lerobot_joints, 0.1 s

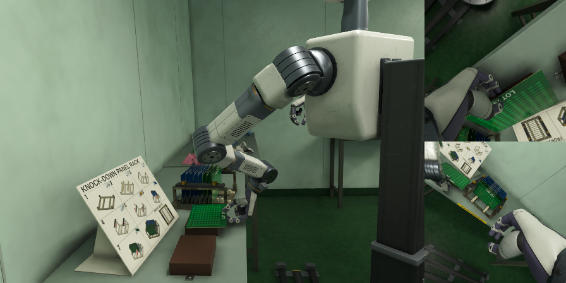R joints 70 79 -69 115 98 -58 -18, 480 -300 1174, 0 0 -100, 64 76 0, 11, tips 15 34 124, 23 60 125, 6 60 125, -10 40 66, -22 39 59. L joints 53 19 -107 89 28 -91 -39, 453 166 863, 59 74 -31, 20 24 95, 18, tips 15 -30 124, 24 -63 125, 6 -63 125, -10 -40 66, -21 -39 59. Torso joints 873. Base. Camera -451 847 1336, 81 -56 -16, -58 -82 -5
{"right_j1.pos": 70.2, "right_j2.pos": 79.1, "right_j3.pos": -68.5, "right_j4.pos": 114.6, "right_j5.pos": 98.2, "right_j6.pos": -57.7, "right_j7.pos": -18.0, "right_grip.pos": 12, "right_thumb_x.pos": 14.6, "right_thumb_y.pos": 33.6, "right_thumb_z.pos": 124.0, "right_index_x.pos": 23.2, "right_index_y.pos": 59.8, "right_index_z.pos": 125.2, "right_middle_x.pos": 6.0, "right_middle_y.pos": 60.1, "right_middle_z.pos": 125.2, "right_ring_x.pos": -9.8, "right_ring_y.pos": 40.4, "right_ring_z.pos": 65.8, "right_little_x.pos": -21.6, "right_little_y.pos": 38.7, "right_little_z.pos": 59.5, "left_j1.pos": 53.1, "left_j2.pos": 19.2, "left_j3.pos": -106.9, "left_j4.pos": 89.4, "left_j5.pos": 28.3, "left_j6.pos": -91.3, "left_j7.pos": -38.9, "left_grip.pos": 19, "left_thumb_x.pos": 15.3, "left_thumb_y.pos": -30.1, "left_thumb_z.pos": 123.9, "left_index_x.pos": 23.9, "left_index_y.pos": -63.4, "left_index_z.pos": 125.0, "left_middle_x.pos": 6.5, "left_middle_y.pos": -63.1, "left_middle_z.pos": 125.4, "left_ring_x.pos": -10.2, "left_ring_y.pos": -40.4, "left_ring_z.pos": 65.8, "left_little_x.pos": -21.5, "left_little_y.pos": -38.7, "left_little_z.pos": 59.5, "t1.pos": 872.6, "forward.pos": 0.0, "left.pos": 0.0, "turn_left.pos": 0.0}

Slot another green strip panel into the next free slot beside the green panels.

{"right_j1.pos": 70.2, "right_j2.pos": 79.0, "right_j3.pos": -68.5, "right_j4.pos": 114.6, "right_j5.pos": 98.2, "right_j6.pos": -57.7, "right_j7.pos": -17.9, "right_grip.pos": 12, "right_thumb_x.pos": 14.6, "right_thumb_y.pos": 33.7, "right_thumb_z.pos": 124.0, "right_index_x.pos": 23.2, "right_index_y.pos": 60.1, "right_index_z.pos": 125.3, "right_middle_x.pos": 6.0, "right_middle_y.pos": 60.9, "right_middle_z.pos": 125.3, "right_ring_x.pos": -9.8, "right_ring_y.pos": 40.4, "right_ring_z.pos": 65.4, "right_little_x.pos": -21.4, "right_little_y.pos": 38.6, "right_little_z.pos": 59.5, "left_j1.pos": 53.1, "left_j2.pos": 19.2, "left_j3.pos": -106.9, "left_j4.pos": 89.4, "left_j5.pos": 28.3, "left_j6.pos": -91.3, "left_j7.pos": -38.9, "left_grip.pos": 13, "left_thumb_x.pos": 15.3, "left_thumb_y.pos": -34.1, "left_thumb_z.pos": 124.9, "left_index_x.pos": 23.9, "left_index_y.pos": -59.4, "left_index_z.pos": 126.0, "left_middle_x.pos": 6.5, "left_middle_y.pos": -58.1, "left_middle_z.pos": 125.4, "left_ring_x.pos": -10.2, "left_ring_y.pos": -40.4, "left_ring_z.pos": 65.4, "left_little_x.pos": -21.2, "left_little_y.pos": -38.6, "left_little_z.pos": 59.4, "t1.pos": 872.6, "forward.pos": 0.1, "left.pos": 0.0, "turn_left.pos": 0.0}
